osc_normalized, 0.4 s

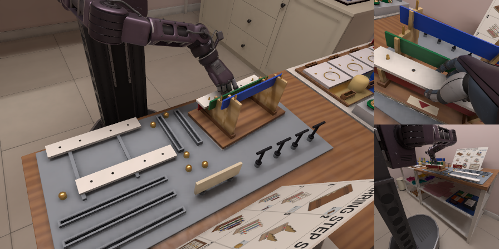R 489 198 886, -5 39 -92, 100 7 -2, 17, tips 17 30 105, 18 84 105, 5 37 62, -8 34 55, -18 33 50. Base. Camera 988 -300 1399, -57 40 -72, 51 86 8

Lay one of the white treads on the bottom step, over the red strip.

[-0.007, -0.056, 0.242, -0.050, 0.002, -0.001, 0.16, -0.003, -0.114, -0.004, -0.003, 0.070, -0.019, 0.000, 0.000, 0.000, 0.000, 0.000, 0.000, 0.000, 0.000, 0.000, 0.000, 0.000, 0.000]
